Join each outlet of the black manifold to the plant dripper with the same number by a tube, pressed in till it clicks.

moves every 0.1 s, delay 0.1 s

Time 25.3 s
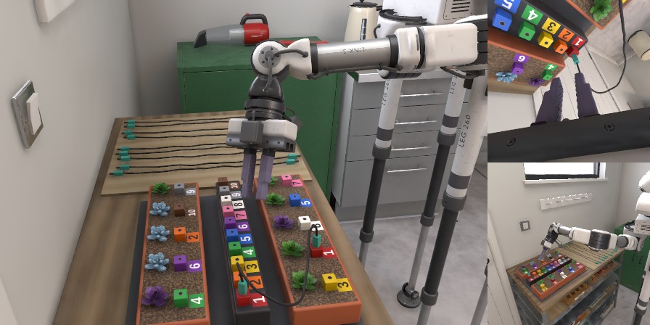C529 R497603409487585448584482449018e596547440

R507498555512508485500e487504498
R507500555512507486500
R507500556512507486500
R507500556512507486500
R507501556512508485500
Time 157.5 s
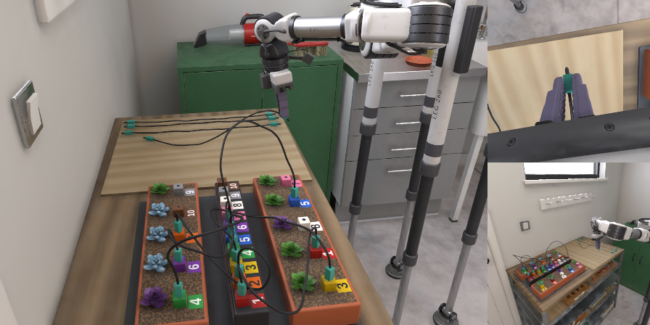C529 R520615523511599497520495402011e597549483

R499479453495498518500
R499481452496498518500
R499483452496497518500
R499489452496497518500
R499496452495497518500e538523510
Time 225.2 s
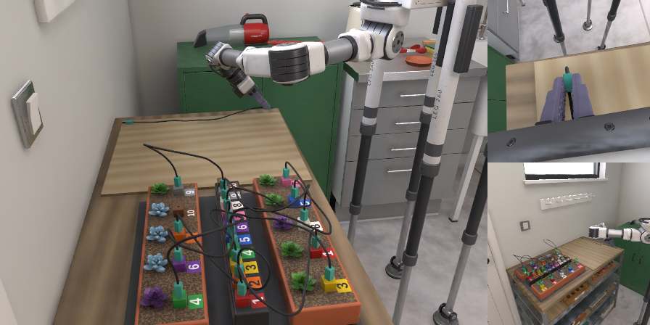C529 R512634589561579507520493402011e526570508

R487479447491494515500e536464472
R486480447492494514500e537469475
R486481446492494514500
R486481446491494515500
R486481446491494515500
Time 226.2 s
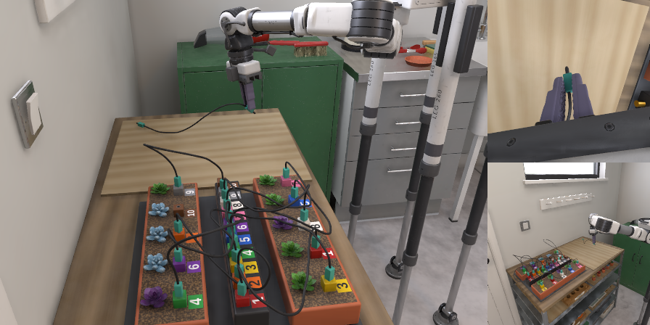C529 R497615536513599490547485413011e563547489

R486482445491494515500e530508490
R486483444491494515500
R486482444491494515500
R486484444492494515500
R486489444492494515500
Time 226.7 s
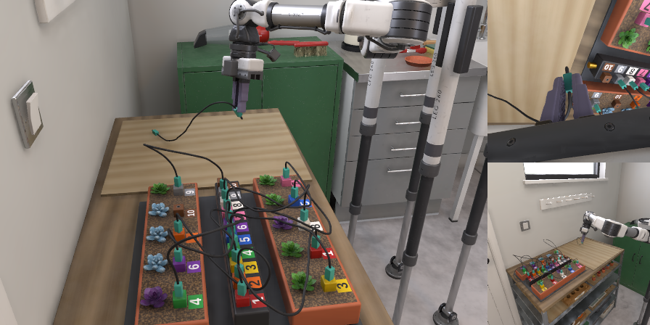C529 R489604504486595473561487422011e582547484

R486499444491494516500
R487510448491494516500
R489525455492494515500
R491536464492494514500
R493541476493495512500e508531493
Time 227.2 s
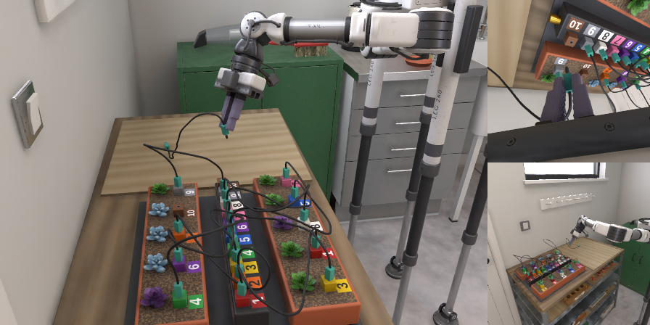C529 R482609477465584458572495431011e591556481

R496538487495497509500e506531494
R498529495497498505500e503522496
R499517499e501511498
R499508501500500501500e498503500
R500503501e500501500
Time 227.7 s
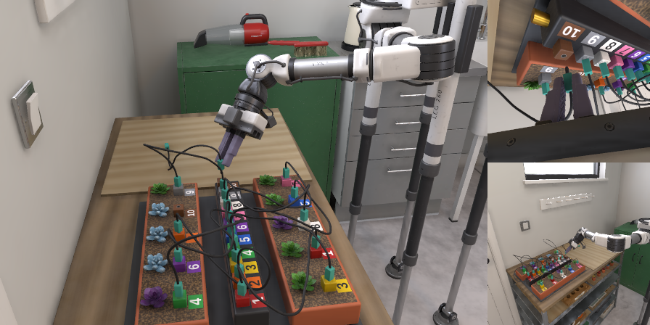C529 R480623472458576451575499434011e592565479

hold
hold
R500503500
R500506500
R501508500
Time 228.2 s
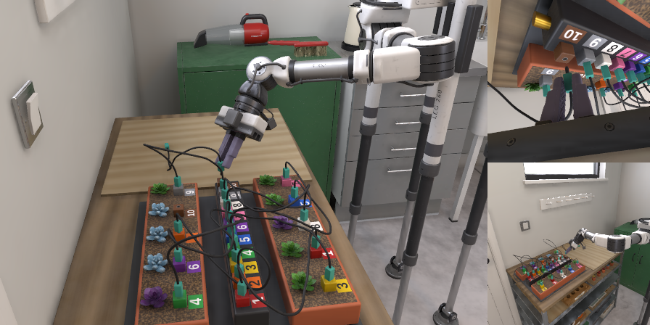C529 R480625472458576451575500434011e592566479

R501509501
R500513501
R499517500501500499500
R500522499502500498500
R500526499503500497500
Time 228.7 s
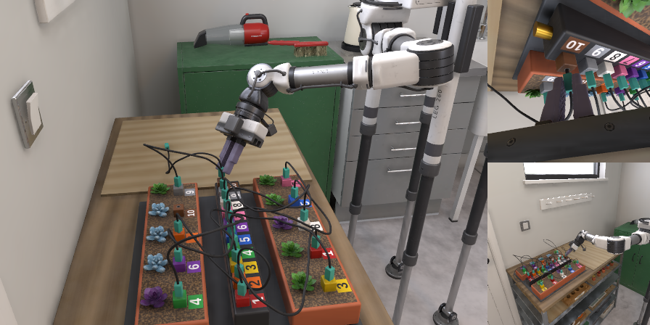C529 R480628472457576451575500434011e592568479

R500528499
hold
R500519499
R500514499503499497500
R500506499502499498500
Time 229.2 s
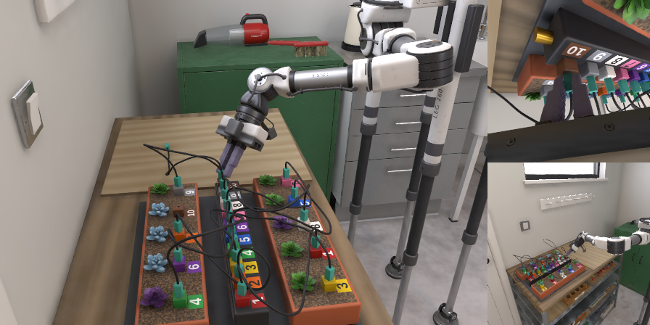C529 R480630472457575451575500434011e592569479

R500499500
R500497500501500499500
hold
hold
R500497500500500500513
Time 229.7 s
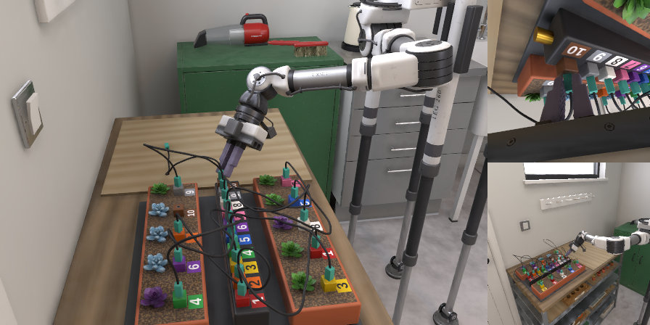C529 R480630472458577451575500434011e592568479

hold
hold
R500497500499500500500
hold
hold
R501501500
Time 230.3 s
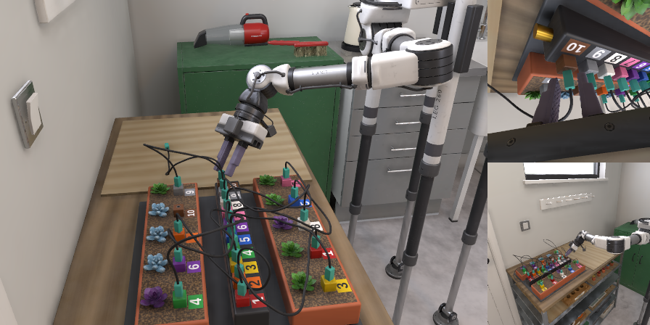C529 R480629472458576451575500434024e592567479

R503497503
R505492506
R508485510502499499500e505493501
R509478512505498499500
R508473513509496498500
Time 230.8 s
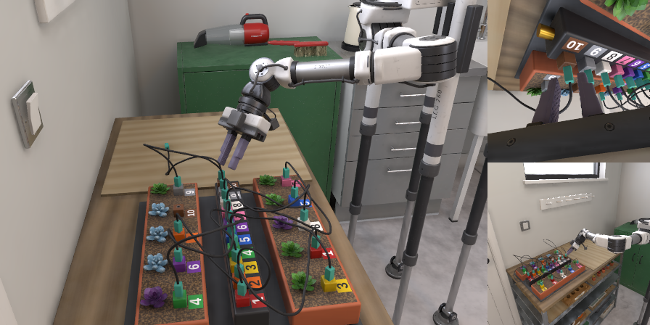C529 R483624475459578452576500435024e593565479

R505470512513494497500
R499470512516492497500
R494471514517492496500
R490473518517492496500
R486476521517492496500
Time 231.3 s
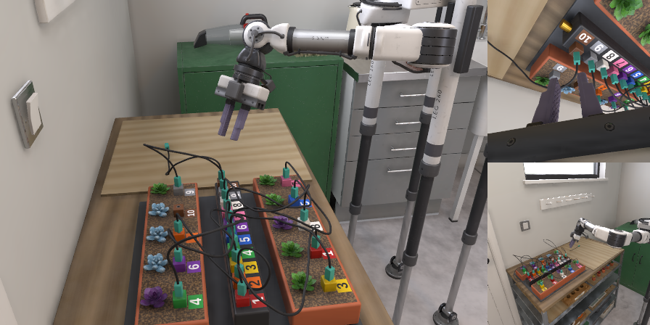C529 R483609482469590469584511446024e591558480

R482483523517492497500
R479490524517492497500
R477499526517492496500
R477506527517492496500
R477512526517492497500
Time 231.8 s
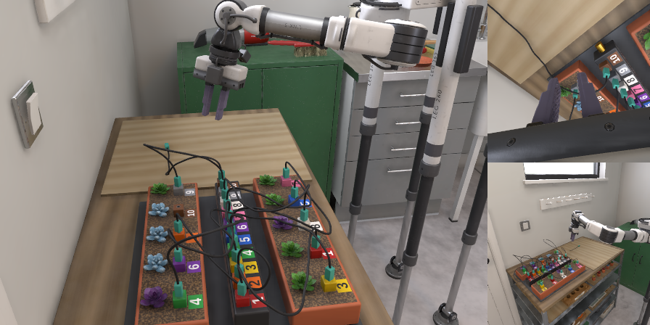C529 R473603494478597494591518464024e576557482

R478515525517492497500
R478517525517492496500
R478517526517492496500
R478518526517492497500
R478517525517492497500
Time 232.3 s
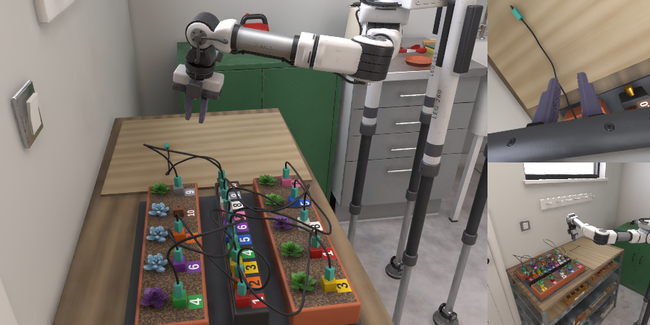C529 R460612510485596525597519486024e559568485

R478517524517492497500
R478517524516492497500
R479518525516492497500
R479518525517492497500
R479518524517492497500
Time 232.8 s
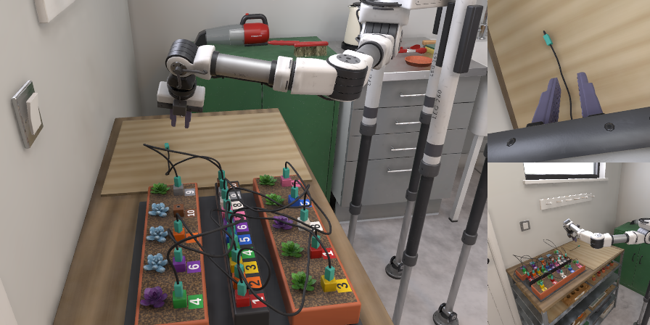C529 R450620521485587548599514504024e550578489

R479519523517492496500
R479520523517492496500
R481521522516492497500
R485522520513493498500
R488523516510495498500
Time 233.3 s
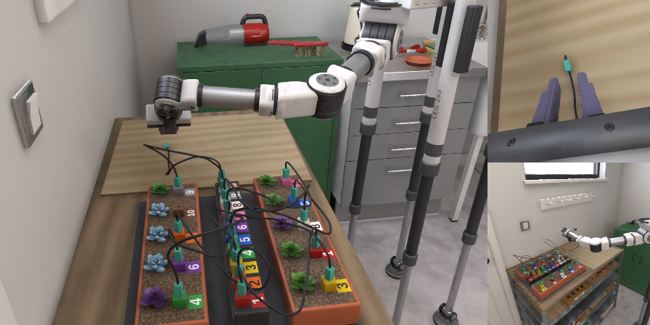C529 R439632535482568571597503522024e540594497

R493519511506497499500
R496513506503498500500
R499506503
hold
hold
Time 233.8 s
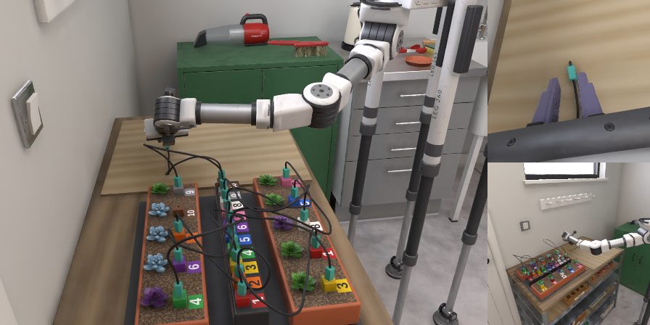C529 R437638538481564574597500525024e539599499

hold
R499505504
R499511509
R498518515
R497521517
R497517514
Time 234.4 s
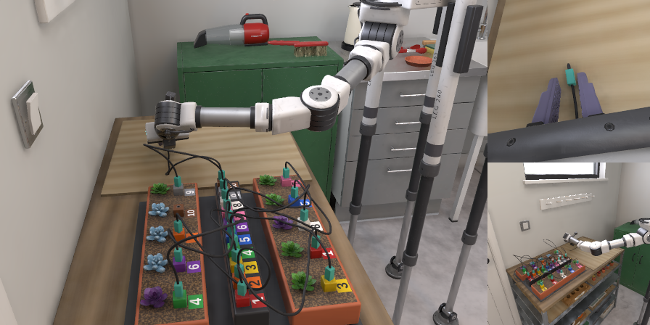C529 R436644543481564574597500525024e538602501

R498511507
R499505503
hold
hold
R500500500500500500476
hold
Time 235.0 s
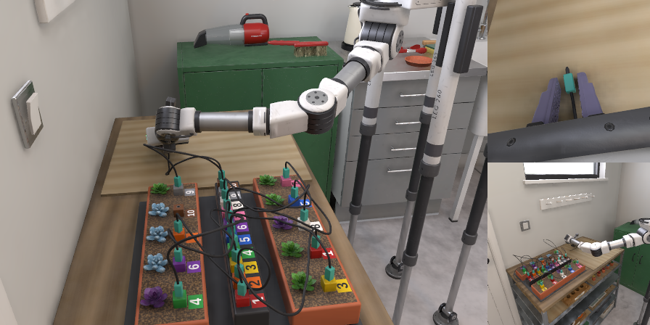C529 R436647546481564574597500525024e538603502

hold
hold
hold
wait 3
R501493498498500500500
R501486495494501500500
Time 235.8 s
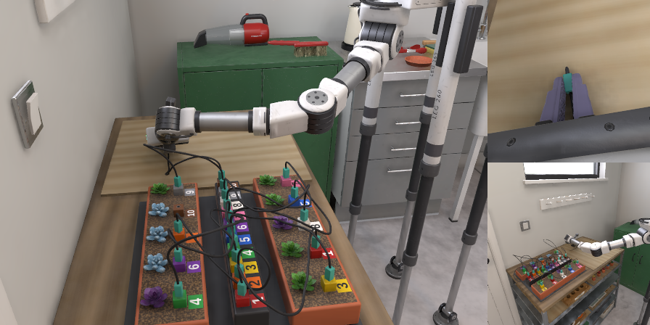C529 R436647546481564574597500525011e538603502

R503476489489503501500
R505469482485505501500
R508465472483506501500
R509466466482506501500
R510468462482506501500
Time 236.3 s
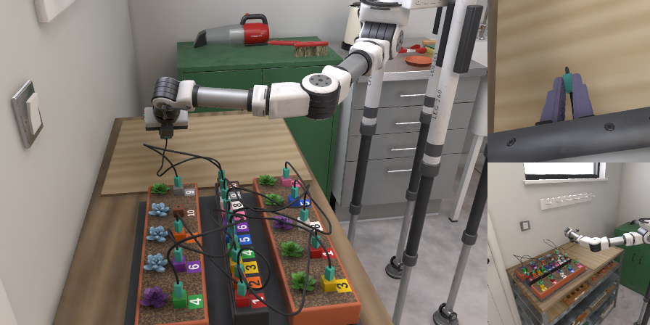C529 R438634538483578560598507519011e538590498

R510469460482506500500
R510470458481506500500
R510471458481506501500
R511472457481506501500
R511473455481506501500
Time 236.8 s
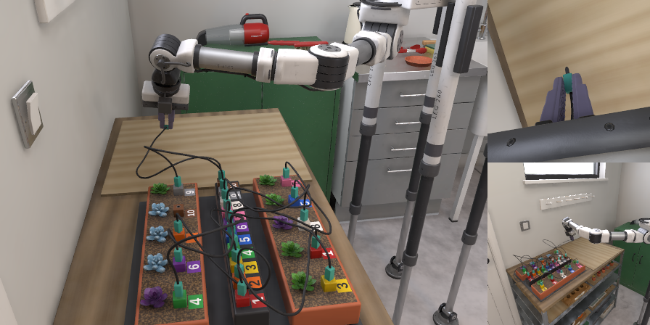C529 R443617514487595530599513503011e542569494

R510474454481506501500
R511476454482506501500
R511479452482505501500
R511483451481505501500
R512487449481506501500
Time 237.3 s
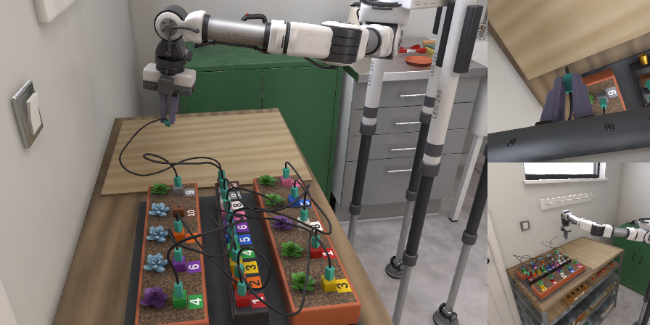C529 R448605492486599502598514489011e546559493

R512492448481506501500
R512497448481506501500
R511502449481506501500
R511510450481506501500
R510517454481506502500
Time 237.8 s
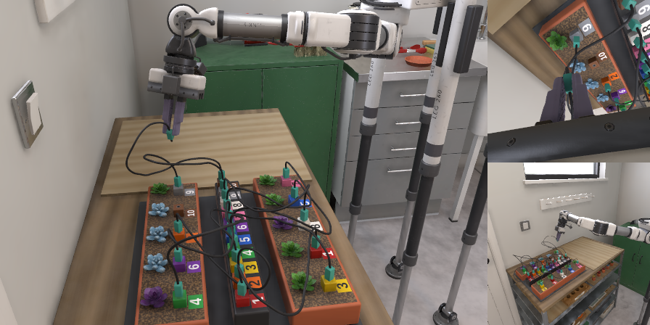C529 R454603462482593467596509473011e556553489

R508526461482506502500
R506533469483505501500
R504536479485504501500
R502534488489503501500
R501525495494502500500
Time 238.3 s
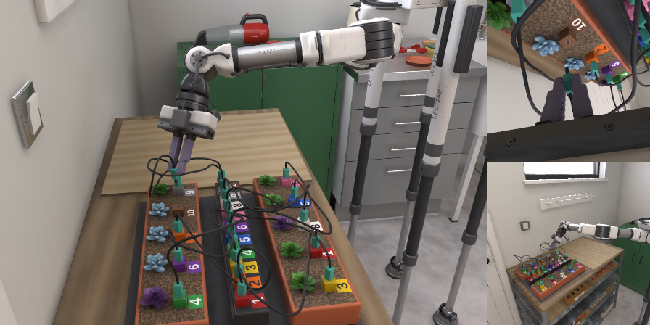C529 R458618446475578443592502462011e562559485

R500515499
R499506500
R500502500
hold
hold
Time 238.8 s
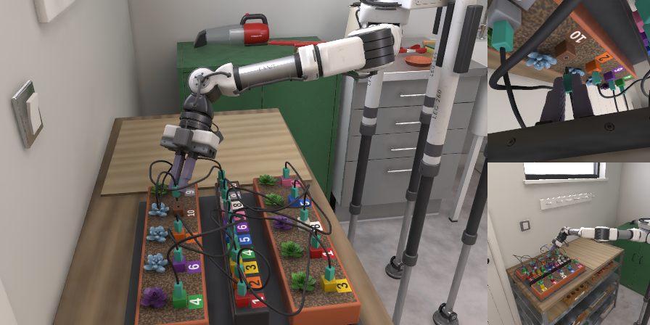C529 R457624445474577441592501461011e562561485

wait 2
R500502499
R501505499
R501508499
R501510500
R500512500
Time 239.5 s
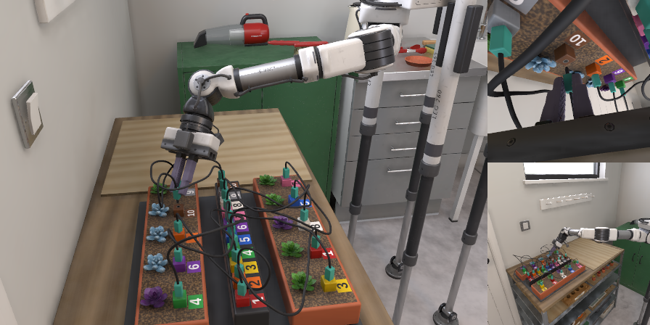C529 R458626445474577441592500461011e562562485

R500515500
R500518499501500500500
R500526499503500499500
R499529499
R499534499504500497500
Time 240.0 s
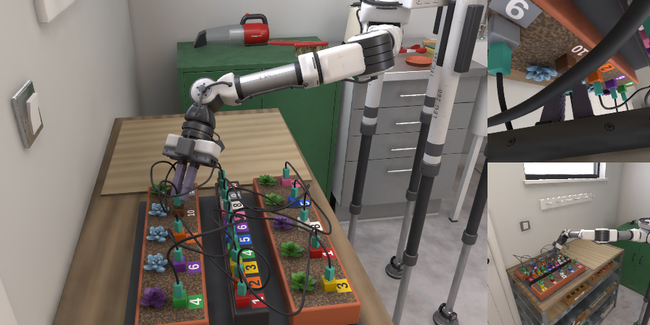C529 R458630445473576440592501461011e561565485

R499534499
R500529499
R500522499504500498500
R500514499503500498500
R500505499502500499500e503502499
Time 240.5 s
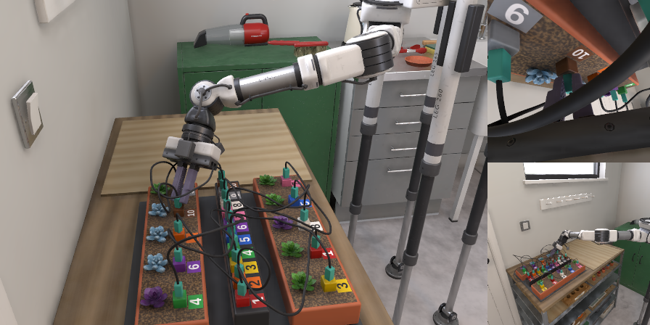C529 R458631445474575440592501461011e561565485

R500498499e502501499
R500497499501500499500
hold
hold
R500497500500500500513
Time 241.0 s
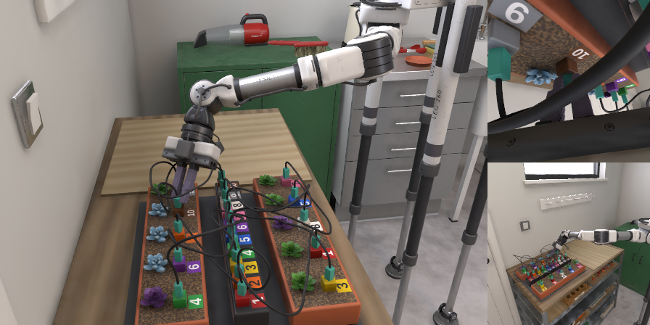C529 R458631445474577441592501461011e561565485

hold
hold
hold
hold
hold
R501499502
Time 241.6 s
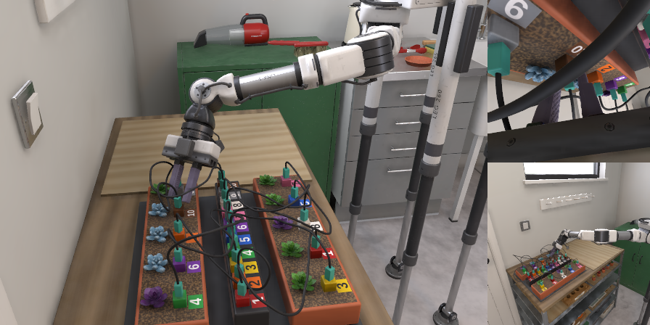C529 R458630445474576441592501461024e562564485

R502495505
R504487509
R506478514
R507467516
R507459516
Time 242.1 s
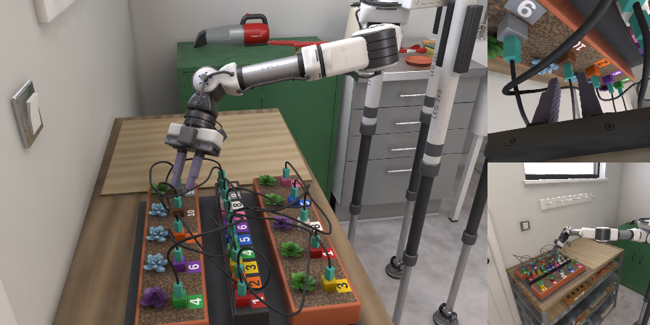C529 R460623449474576441592501461024e564561485

R507455516
R508456517
R507463515
R505474511
R503485507
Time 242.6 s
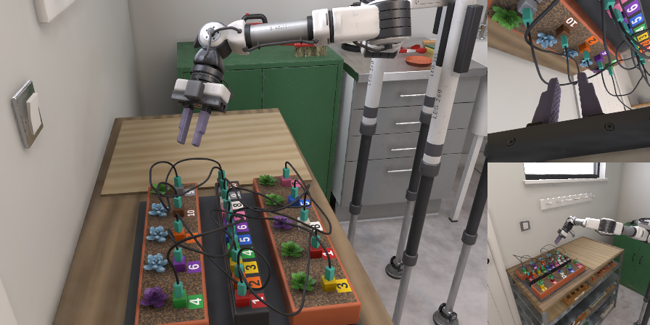C529 R464600458474576441592501461024e569546487

hold
hold
hold
hold
hold
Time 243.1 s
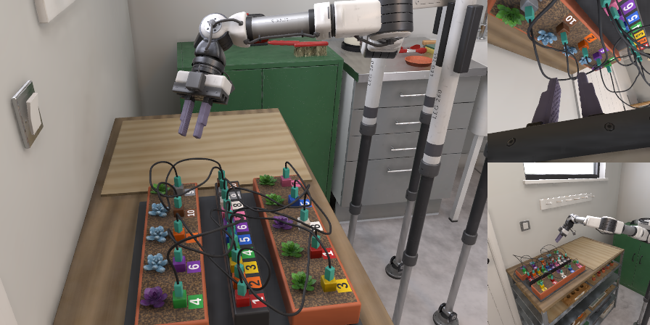C529 R464599458474576441592501461024e570545487

hold
hold
hold
hold
hold
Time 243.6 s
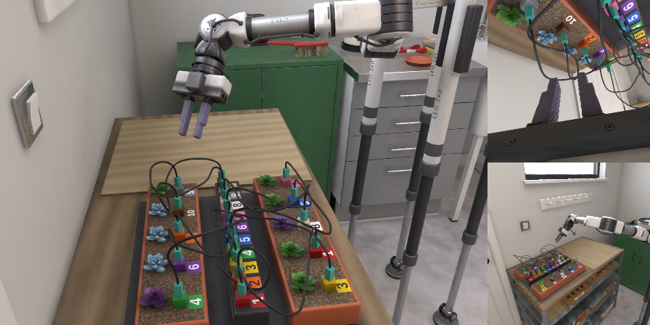C529 R464599458474576441592501461024e570545487

done
